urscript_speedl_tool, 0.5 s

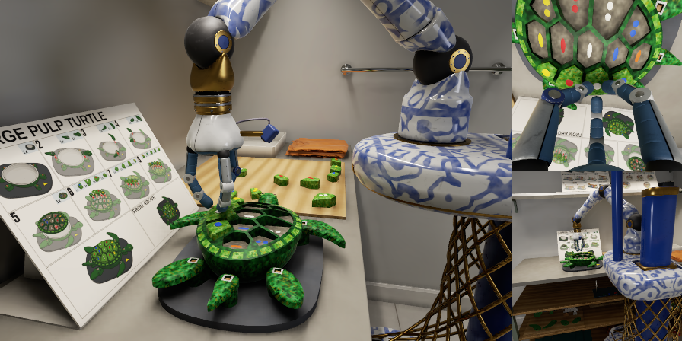R -67 220 550, 1 100 1, -57 1 -82, 15, tips 0 -14 147, 15 8 147, -14 8 147. Base. Camera 1149, 0 29 96, 100 1 0

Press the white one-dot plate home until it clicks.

speedl(in_tool([0.000, 0.000, 0.007, 0.00, 0.00, 0.00]), a=5)
rq_move(255)
set_thumb([0.000, 0.013, -0.001])
set_index([-0.015, -0.008, 0.000])
set_middle([0.012, -0.006, -0.001])
set_base([0.000, 0.000, 0.000])
